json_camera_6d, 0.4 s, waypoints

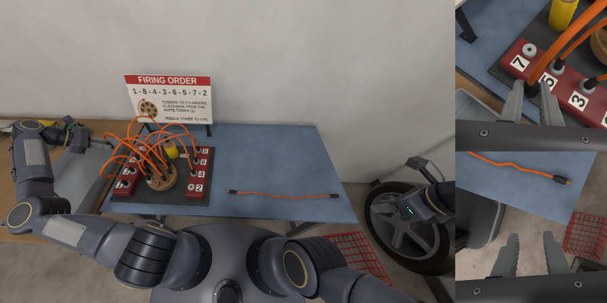R 458 164 452, -8 44 90, 93 -30 22, 28. L -553 -30 699, 61 17 78, 47 71 -52, 17. Base. Head 3 53. Camera 701, 0 -60 -80
{"right": {"position": [0.458, 0.164, 0.452], "rotation": [-0.362, -0.850, 0.383, 0.929, -0.295, 0.223], "gripper": 0.028}, "left": {"position": [-0.553, -0.030, 0.699], "rotation": [0.637, -0.685, -0.354, 0.472, 0.709, -0.524], "gripper": 0.017}, "base": [0.000, 0.000, 0.000], "head": [0.049, 0.921]}

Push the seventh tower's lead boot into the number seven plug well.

{"right": {"position": [0.459, 0.165, 0.451], "rotation": [-0.361, -0.850, 0.383, 0.929, -0.294, 0.224], "gripper": 0.028}, "left": {"position": [-0.503, -0.024, 0.757], "rotation": [0.633, -0.687, -0.357, 0.474, 0.709, -0.522], "gripper": 0.000}, "base": [0.000, 0.000, 0.000], "head": [0.048, 0.920]}
